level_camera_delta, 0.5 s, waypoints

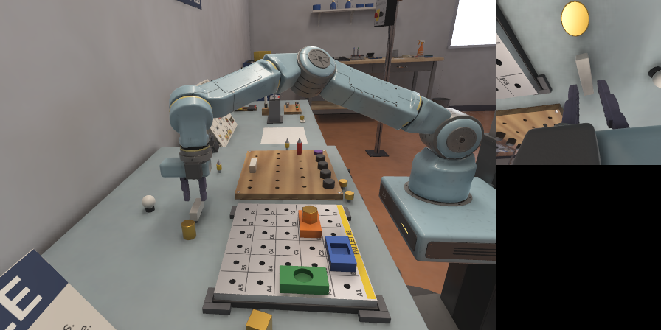R -122 319 604, 0 100 0, -100 0 6, 26. Base. Camera 359, -2 38 92, 100 5 0

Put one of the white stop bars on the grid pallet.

R498527499 B500500500
